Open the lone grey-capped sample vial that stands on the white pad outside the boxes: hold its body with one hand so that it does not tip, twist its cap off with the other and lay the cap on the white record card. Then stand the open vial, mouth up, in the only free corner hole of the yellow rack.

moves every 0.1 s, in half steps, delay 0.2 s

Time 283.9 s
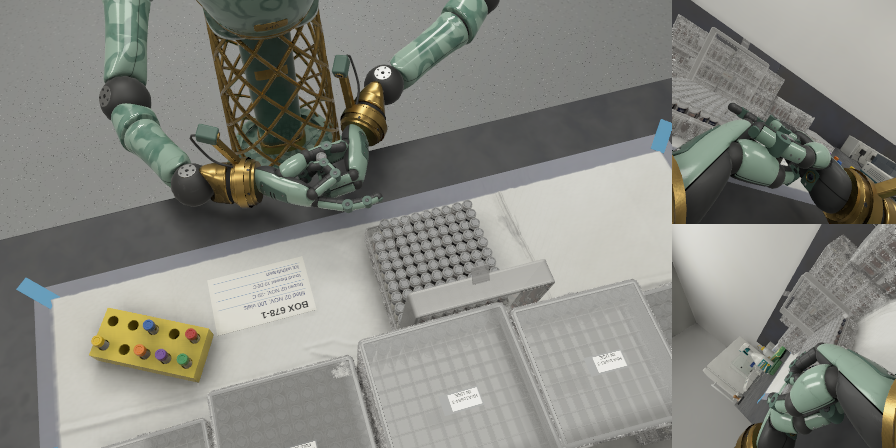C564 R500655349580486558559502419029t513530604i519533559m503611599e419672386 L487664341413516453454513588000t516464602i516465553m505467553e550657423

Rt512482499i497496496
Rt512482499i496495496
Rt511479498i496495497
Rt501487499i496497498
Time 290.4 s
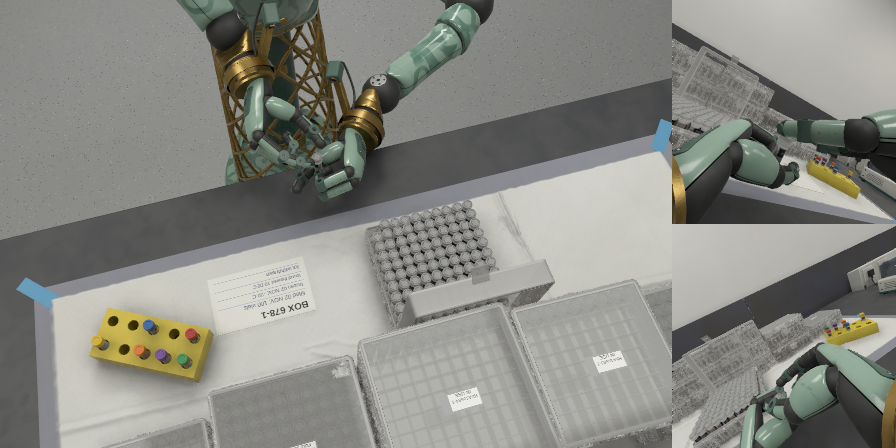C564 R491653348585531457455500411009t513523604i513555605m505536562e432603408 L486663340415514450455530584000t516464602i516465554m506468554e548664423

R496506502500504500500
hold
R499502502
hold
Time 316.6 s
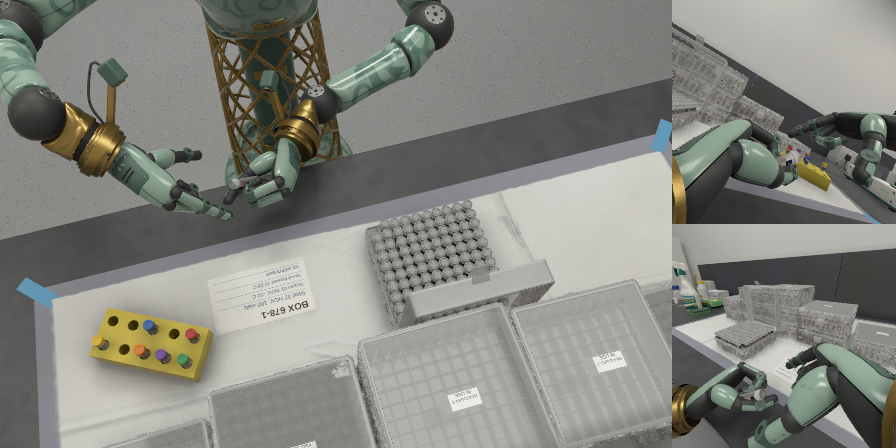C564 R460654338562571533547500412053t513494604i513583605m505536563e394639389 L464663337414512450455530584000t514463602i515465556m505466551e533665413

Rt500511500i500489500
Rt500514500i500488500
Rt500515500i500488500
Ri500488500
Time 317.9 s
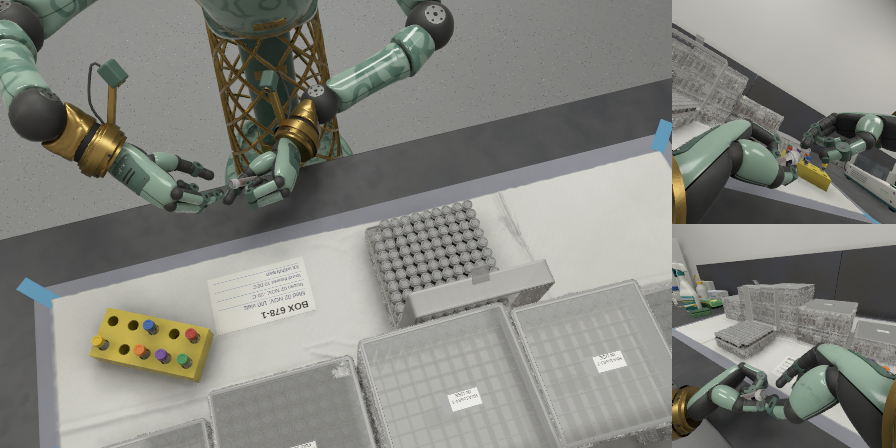C564 R460654338563569535547502411007t513525604i513552605m505536562e394639389 L464663337414512450455530584000t514463602i515465556m505466551e533665413

R509510505524506491500
R509510508524506491500
R508508507521504492500
R506506506517504494500
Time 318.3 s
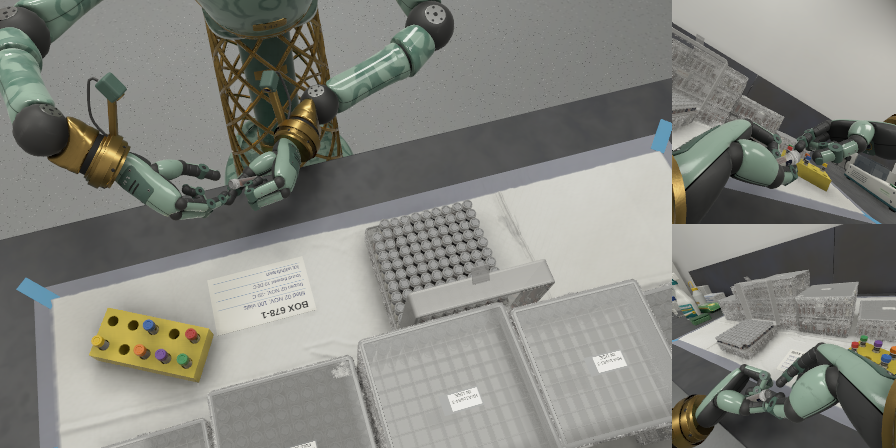C564 R462656338569559543544514411009t513524605i513554605m505536562e396640388 L464663336414512450455530584000t514463602i515465556m505466551e533665413

R504504505509502496500
hold
R503500507500500500500
hold
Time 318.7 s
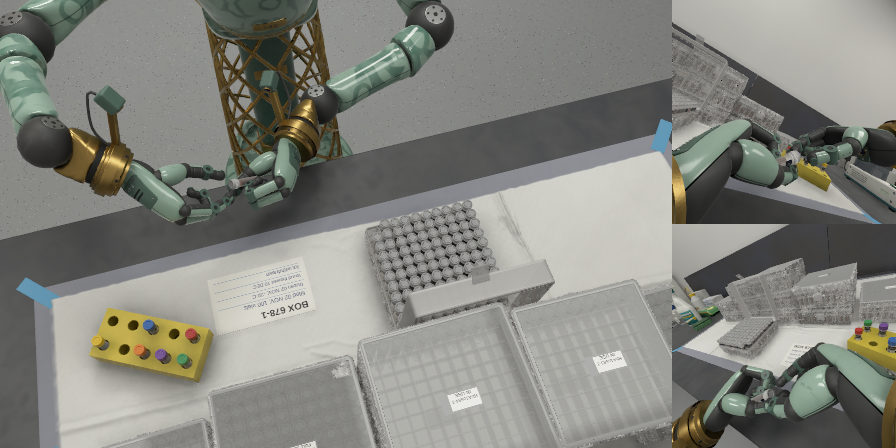C564 R462657338572551548543522412008t513524605i513554605m505536562e397642387 L464663337414512450455530584000t514463602i515465556m505466551e533665413

hold
R504500505
R508504510
R512506512
R510506511e508512495
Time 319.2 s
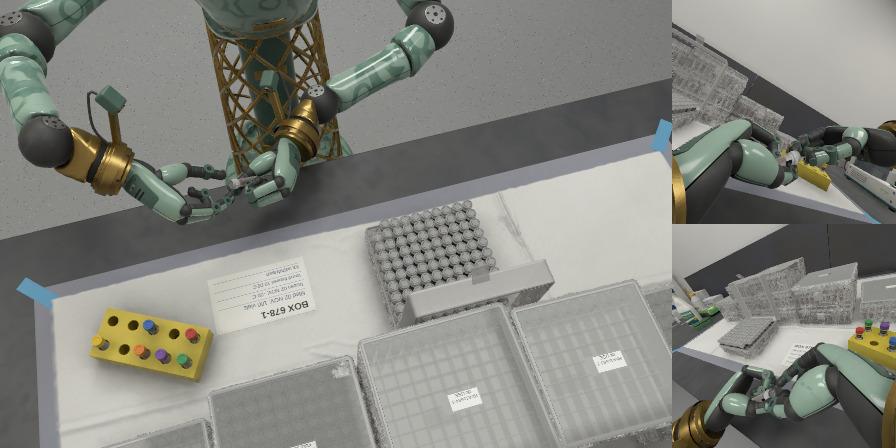C564 R463657339572551548542522412008t513524605i513554605m505536562e397642387 L464663337414512450455530584000t514463602i515465556m505466551e533665413

R507504509
R505502508
R504500505
hold
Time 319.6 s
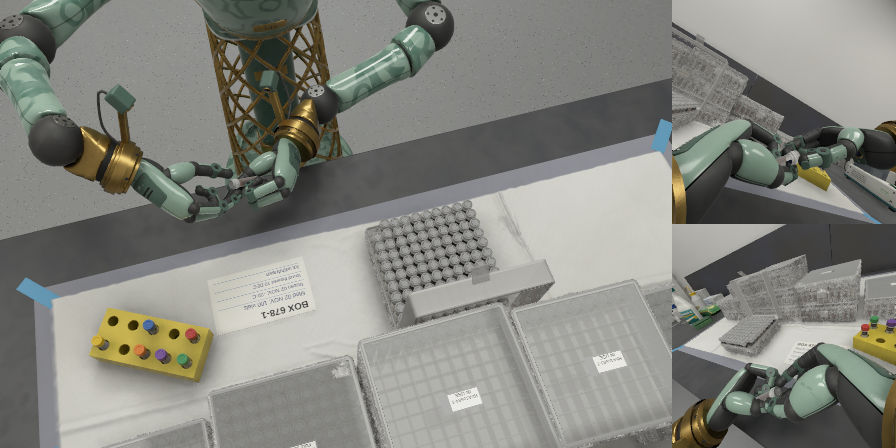C564 R465658340572551548542522412008t513524605i513554605m505536562e396643387 L464663337414512450455530584000t514463602i515465556m505466551e533665413

R501500505
hold
Rt500503500i500499500
Rt500507499i500496500
hold
Rt500505500i500496500
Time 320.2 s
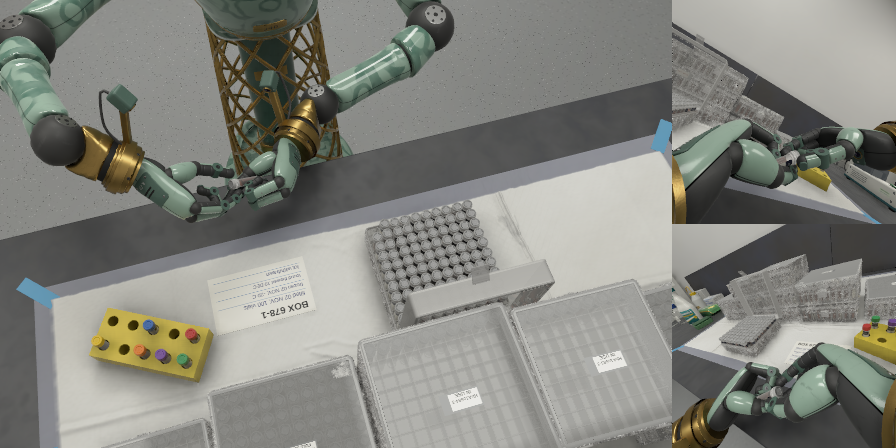C564 R465658340572551548542522412008t513524605i513554605m505536562e396643387 L464663337414512450455530584000t514463602i515465556m505466551e533665413

Rt500499500i500496500
Rt500503499i500497499
Rt501507497i501493497m500500498
Rt501512496i502490496m500500497
hold
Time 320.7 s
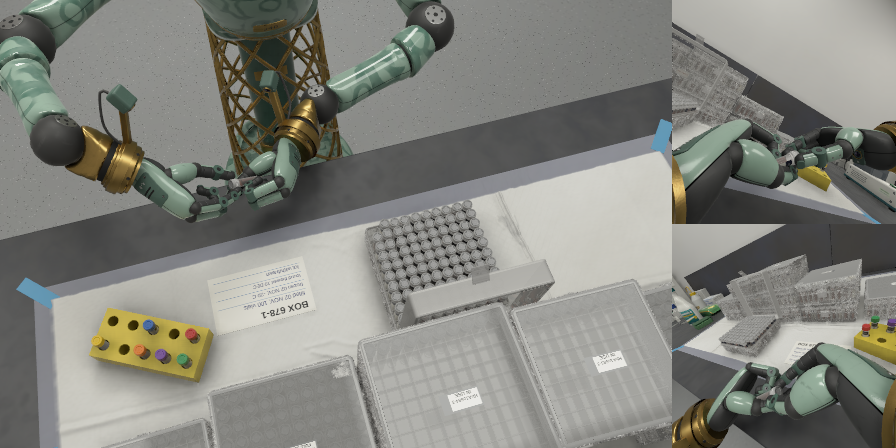C564 R465658340572551548542522412001t513529604i513549605m505537560e396643387 L464663337414512450455530584000t514463602i515465556m505466551e533665413

Rm500500497
hold
Rm500500497
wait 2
Rt501507498i501493498m500500498
Rt500504499i500497499m500500498
Rm500501499
hold
Rm500500501
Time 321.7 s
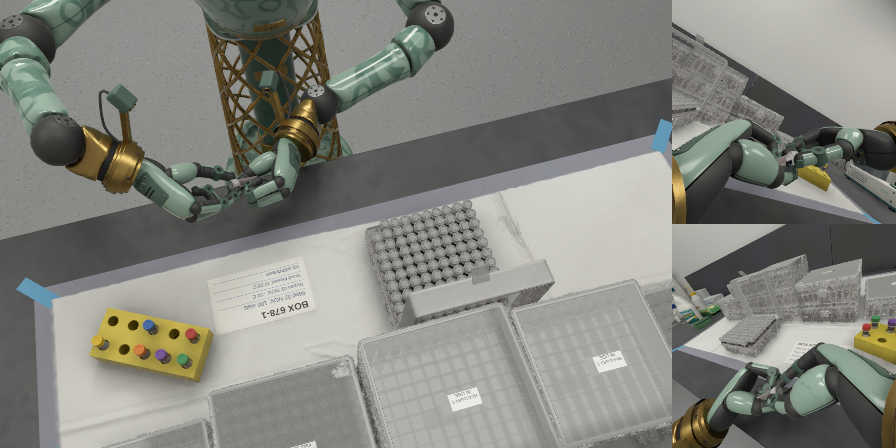C564 R465658340572551548542522412002t513529604i513550605m505537555e396643387 L464663337414512450455530584000t514463602i515465556m505466551e533665413

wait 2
R502500504497498498500t500505499i500495499
R501500505490492494500
R501500505481488489500
R501500505479486485500t500506498i501495498
R501500503479484485500m500500499
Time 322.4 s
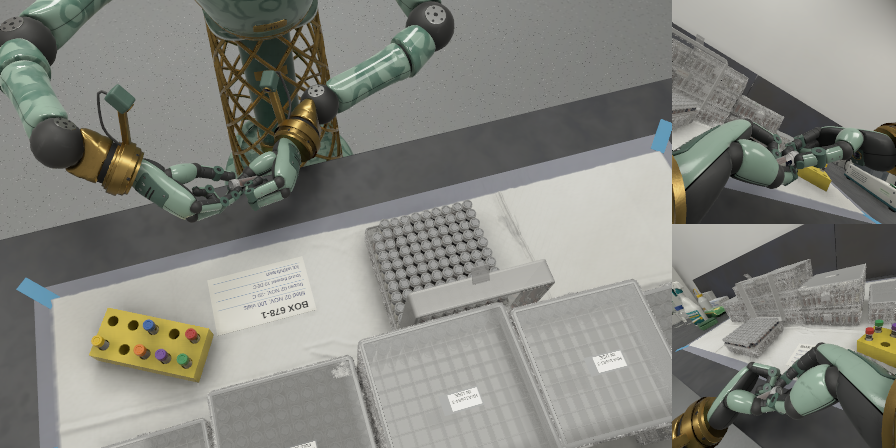C564 R465659340572551547548513413002t513529604i513550605m505537555e396645387 L464663337414512450455530584000t514463602i515465556m505466551e533665413

R501500503478484487500t500505499i501495499
R501500505478484487500m500500501
R501500505478484487500m500500501
R501500505479484485500
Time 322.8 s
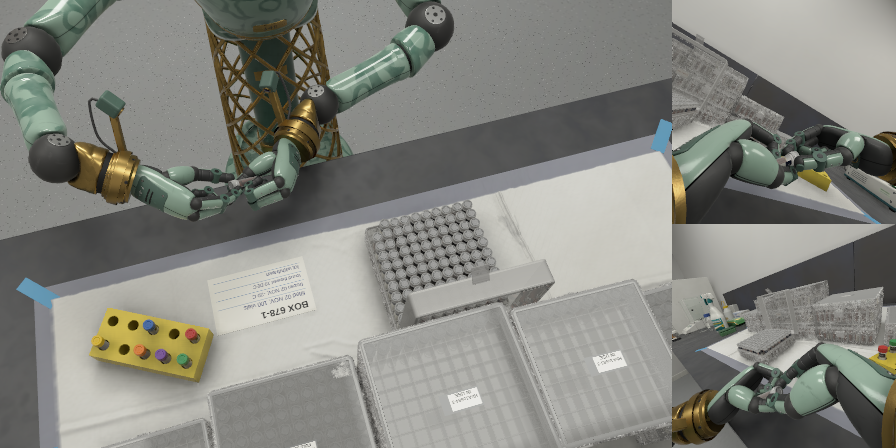C564 R465659340572551548557496418002t514529604i513550605m505537555e396648387 L464663336414512450455530584000t514463602i515465556m505466551e533665413

R501498505480488486500
R501498505488494493500
hold
Ri501494498
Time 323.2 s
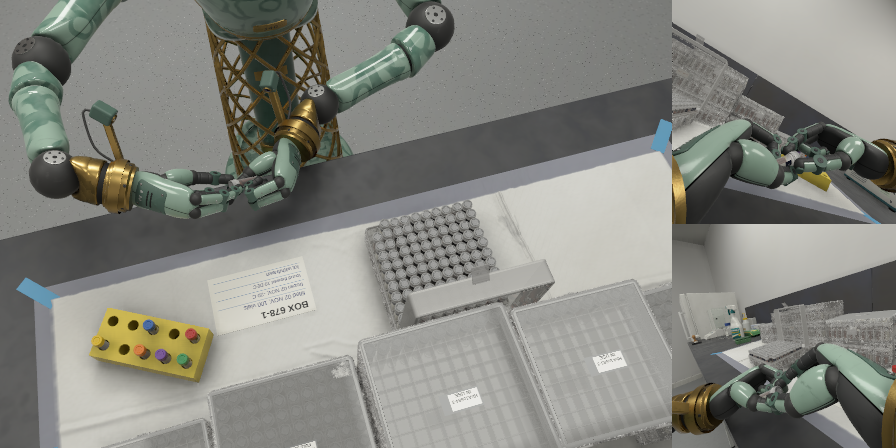C564 R465659340572551547564478426002t514529605i513550606m505537556e398651386 L464663336414512450455530584000t514463602i515465556m505466551e533665413

hold
R502500504t499504499i500496499e507476497 Le496500500
Rt500501500i500499500
Rt500499500i500502500
Rt500498500i500503500
